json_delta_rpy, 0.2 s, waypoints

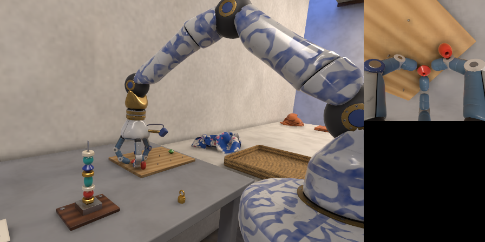R 558 211 10, 0 1 -100, -31 95 1, 28, tips 0 -22 133, 19 11 132, -19 11 132. Base. Camera -72 486 272, 80 -58 -16, -57 -82 7

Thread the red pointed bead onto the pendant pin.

{"arm": {"position": {"x": 0.0, "y": -0.1, "z": 0.1}, "grip": 0.13, "thumb": {"thumb_x": 0.0, "thumb_y": 5.9, "thumb_z": 0.0}, "index": {"index_x": -4.0, "index_y": -2.0, "index_z": 0.0}, "middle": {"middle_x": 4.0, "middle_y": -2.0, "middle_z": 0.0}}, "base": {"forward": 0.1, "left": -0.1, "turn_left": 0.0}}
